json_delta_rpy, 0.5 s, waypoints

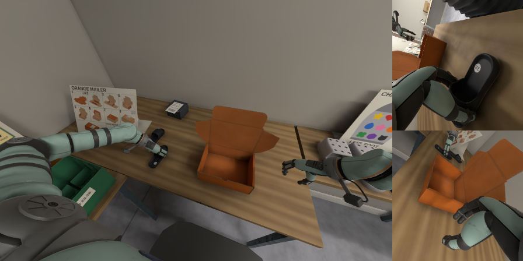R 420 -218 963, -1 0 -100, 47 88 0, 36, tips 13 15 104, 18 63 105, 3 64 105. L 424 360 839, 34 -3 -94, 8 100 0, 51, tips 13 -5 105, 18 -68 105, 3 -69 105. Base. Camera 111 29 1425, 65 25 -72, 33 -94 -3

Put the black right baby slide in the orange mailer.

{"right": {"position": {"x": 0.1, "y": 0.1, "z": -0.1}, "thumb": {"thumb_x": 0.1, "thumb_y": -0.2, "thumb_z": 0.0}, "index": {"index_x": 0.2, "index_y": 0.4, "index_z": 0.0}, "middle": {"middle_x": -0.3, "middle_y": -0.8, "middle_z": -0.1}}, "left": {"position": {"x": 1.1, "y": -9.6, "z": 38.3}, "rotation": {"roll": 0.0, "pitch": 0.0, "yaw": 0.3}, "grip": 0.38, "thumb": {"thumb_x": 0.6, "thumb_y": -16.8, "thumb_z": -1.6}, "index": {"index_x": -0.7, "index_y": 13.5, "index_z": -1.5}, "middle": {"middle_x": 0.0, "middle_y": 7.8, "middle_z": -1.1}}, "base": {"forward": 0.0, "left": -0.1, "turn_left": 0.0}}
